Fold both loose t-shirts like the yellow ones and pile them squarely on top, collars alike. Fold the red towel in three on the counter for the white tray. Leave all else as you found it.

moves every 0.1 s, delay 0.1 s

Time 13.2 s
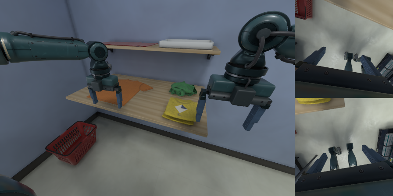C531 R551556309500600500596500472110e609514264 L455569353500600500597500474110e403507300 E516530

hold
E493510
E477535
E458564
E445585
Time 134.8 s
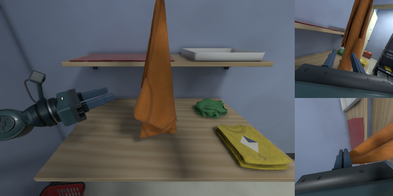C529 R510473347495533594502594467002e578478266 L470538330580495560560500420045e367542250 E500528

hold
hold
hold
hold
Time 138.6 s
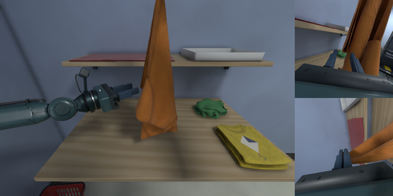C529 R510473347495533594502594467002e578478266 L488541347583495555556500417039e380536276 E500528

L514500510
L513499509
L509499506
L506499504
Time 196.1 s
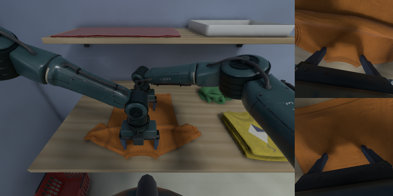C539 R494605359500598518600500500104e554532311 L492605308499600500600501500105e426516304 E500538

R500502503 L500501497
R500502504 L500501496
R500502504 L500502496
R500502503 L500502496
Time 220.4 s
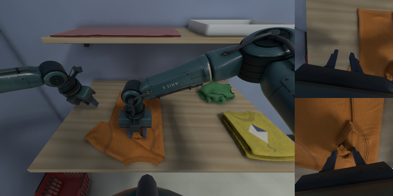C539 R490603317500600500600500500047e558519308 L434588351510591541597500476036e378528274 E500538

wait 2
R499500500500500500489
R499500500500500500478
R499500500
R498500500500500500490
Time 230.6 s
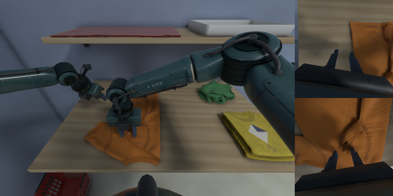C539 R480602318502600500600498500040e548521308 L442589364516585551595500469033e383530281 E500538

R484499500500500501500 L517502521505503498500e513501514
R486498500 L518502520505503498500
R488495499501500500500 L518501519504503498500
R489493499502500500497 L519502519504502499500
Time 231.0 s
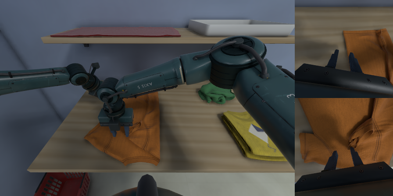C539 R473601318500600500600500500040e543522307 L449590374521580556593500465033e389531287 E500538

R490491500502500500500 L519503519504502499500
R490491500502500500497 L521503519504502498500
R489491499502500500500 L521504518503502498500
R490492499503500500500 L522504518503502499500
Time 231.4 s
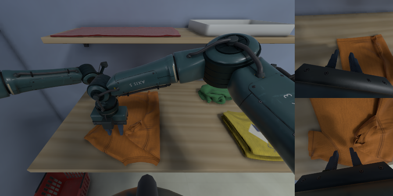C539 R468598317501600503600499500035e539521306 L457591382525576560592500461033e396533294 E500538

R491493500503500500500 L521504518503501499500e521503514
R490495500503500500500 L521504518502501499500
R490498500 L521504517502500499500
R490500500502500500497 L521505515
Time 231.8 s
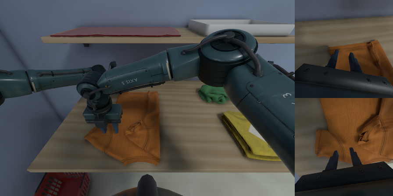C539 R464595317501600507600499500035e535519304 L467593390527574562591500459033e405535300 E500538

R491501500502500500500 L519505513501500500500
R492502500502500501500e492498497 L516504512
R495502500 L512503509501500499500
R497501500501500500500 L509503506
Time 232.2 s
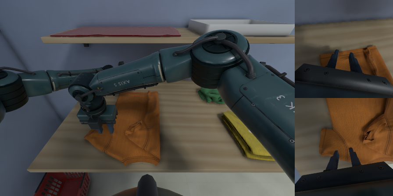C539 R460595317500600510600500500032e531519303 L475595396528573563591501459033e413538304 E500538

L504501503
R499500500
hold
L500500500
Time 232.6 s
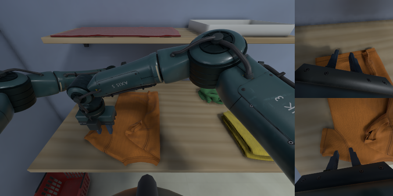C539 R459595317500599511600500500032e530519303 L477596398528572563591500459033e416539305 E500538

hold
B500505500
B500513500
B500521500
B500527500
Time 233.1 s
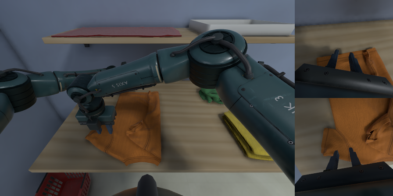C539 R459595317500599511600500500032e529519303 L477595398528572563591500459033e416539305 E500538

B500529500
B500528500
R500500500 B500524500
B500518500
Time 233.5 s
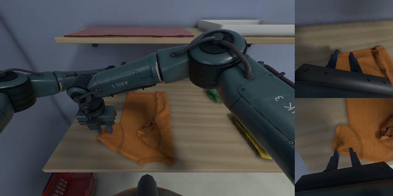C539 R459596317500599511600500500032e530519303 L477596398528572563591500459033e416539305 E500538

B500509500
hold
hold
hold
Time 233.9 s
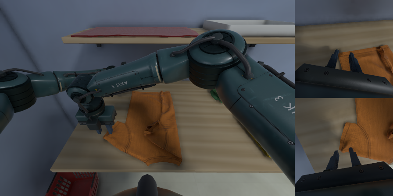C539 R459596317500599511600500500032e530519303 L477596398528572563591500459033e416539305 E500538

hold
hold
R500502500 L501501500
R500504501 L501503500
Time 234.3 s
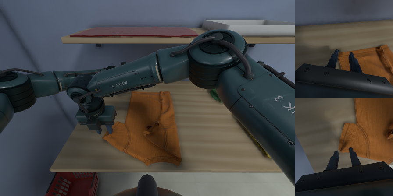C539 R459596317500599511600500500032e530519303 L477596398528572563591500459033e416539305 E500538

R500506501 L501506500
R499508501 L502507500
R499510502 L503508500
R500511502 L503509500
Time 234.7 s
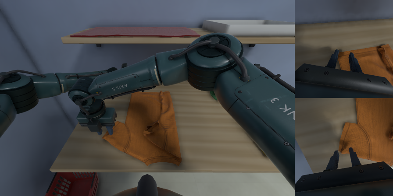C539 R459598318500599511600500500032e529520303 L478598398528572563591500459033e417540306 E500538

R500510502 L503509500
R499509501500500500497 L503507500
R499507501 L502506500
R500504501 L501504501
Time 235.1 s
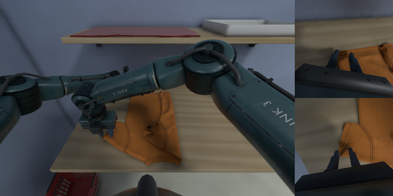C539 R458603318500599511600500500029e528523303 L479601398528572563591500459033e418542306 E500538

R500502501
hold
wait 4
L500501500
L500502500
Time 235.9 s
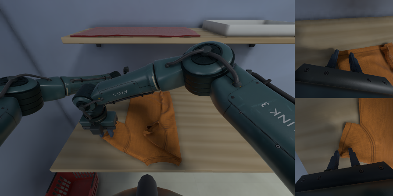C539 R458603319500599511600500500029e528524303 L479602398528572563591500459033e419543306 E500538

L500503500
L500503500
L500504500
L500504500
